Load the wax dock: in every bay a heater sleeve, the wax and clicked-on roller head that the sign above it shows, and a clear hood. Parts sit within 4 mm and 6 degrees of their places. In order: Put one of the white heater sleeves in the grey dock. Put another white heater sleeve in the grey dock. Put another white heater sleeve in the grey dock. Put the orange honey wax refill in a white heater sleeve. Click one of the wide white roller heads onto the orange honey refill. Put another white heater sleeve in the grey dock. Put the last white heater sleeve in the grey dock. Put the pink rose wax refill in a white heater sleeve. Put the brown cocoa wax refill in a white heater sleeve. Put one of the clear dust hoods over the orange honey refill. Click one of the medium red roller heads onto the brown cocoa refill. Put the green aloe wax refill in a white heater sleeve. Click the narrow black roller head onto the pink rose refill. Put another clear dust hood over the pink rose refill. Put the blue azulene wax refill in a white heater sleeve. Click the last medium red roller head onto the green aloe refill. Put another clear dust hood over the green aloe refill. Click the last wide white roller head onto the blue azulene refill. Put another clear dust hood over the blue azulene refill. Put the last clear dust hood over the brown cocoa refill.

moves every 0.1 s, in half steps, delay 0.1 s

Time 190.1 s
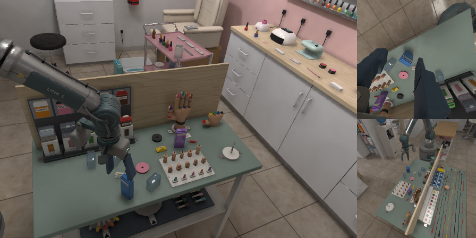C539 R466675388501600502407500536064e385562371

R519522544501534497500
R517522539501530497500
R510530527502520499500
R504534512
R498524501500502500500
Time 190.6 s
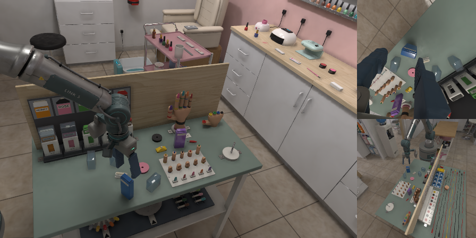C539 R471682398502600503420500561064e391568377

R497506500
hold
hold
R496520501502500499500
R496542501
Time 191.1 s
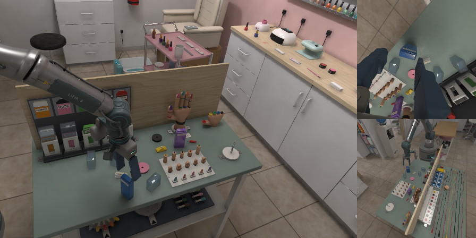C539 R472685399502600503421500561064e392569377

R496554501
R497550500
R498538497
R500522497502500499480
R500506497
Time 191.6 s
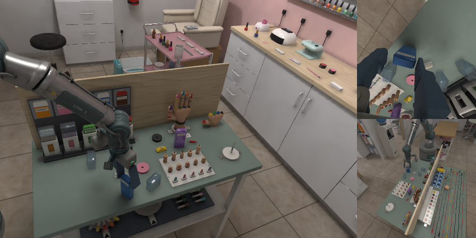C539 R471697399502600503421500561064e397574378

R500500497
hold
hold
R499496498499500498493
R499496498499500498504
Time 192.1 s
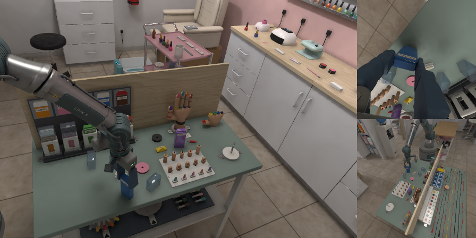C539 R472699399502600504421499561049e398575378

hold
hold
R496468501
R494442505500498500500
R483430524500488500500
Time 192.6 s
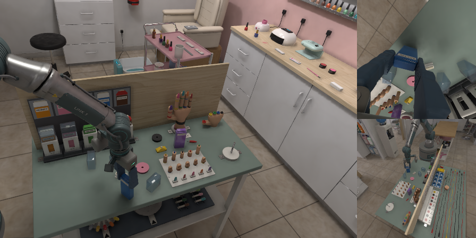C539 R472697399503600503421500561049e397574378

R471440545500476500500
R464450563500468500500
R461458568500464500500
R458462572500462500500
R457464572500462500500
